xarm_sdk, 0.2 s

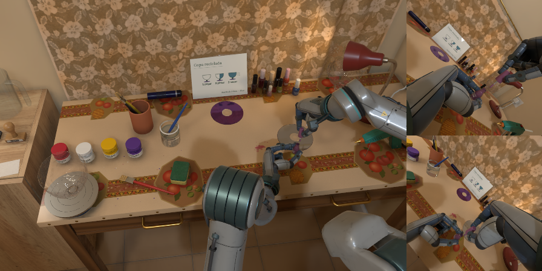R 523 -55 949, -1 0 -100, 94 34 -1, 0, tips 15 38 122, 16 61 122, 7 32 71, -8 28 65, -17 31 57. L 523 -50 863, 42 -91 -2, -91 -42 2, 11, tips 15 -33 121, 24 -58 122, 5 -60 123, -8 -29 64, -17 -31 56. Camera -84 227 1654, 65 -1 -76, -4 -100 -2
right.set_servo_cartesian([522.6, -55.4, 948.7, -179.2, -0.1, 110.0])
right.set_gripper_position(0)
right.move_thumb(15.0, 37.8, 121.7)
right.move_index(15.9, 60.8, 122.0)
right.move_middle(6.7, 32.2, 70.6)
right.move_ring(-7.7, 28.1, 64.8)
right.move_little(-16.8, 31.0, 56.7)
left.set_servo_cartesian([522.7, -50.4, 862.9, 124.9, -88.3, -9.9])
left.set_gripper_position(102)
left.move_thumb(14.6, -32.6, 121.4)
left.move_index(23.6, -57.6, 121.8)
left.move_middle(5.4, -60.1, 122.5)
left.move_ring(-8.1, -28.9, 64.2)
left.move_little(-16.9, -31.2, 56.4)

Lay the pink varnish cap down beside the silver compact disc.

right.set_servo_cartesian([524.0, -62.5, 947.2, -179.8, -1.5, 107.0])
right.move_thumb(16.6, 49.4, 116.7)
right.move_index(17.2, 49.6, 119.1)
right.move_middle(6.7, 31.9, 71.1)
right.move_ring(-7.9, 28.3, 64.0)
right.move_little(-16.2, 30.5, 57.7)
left.set_servo_cartesian([522.7, -50.4, 863.0, 124.6, -88.3, -9.7])
left.set_gripper_position(0)
left.move_thumb(17.4, -51.3, 114.4)
left.move_index(21.9, -48.7, 118.9)
left.move_middle(5.5, -51.6, 118.9)
left.move_ring(-8.6, -29.2, 62.5)
left.move_little(-16.2, -31.2, 57.3)
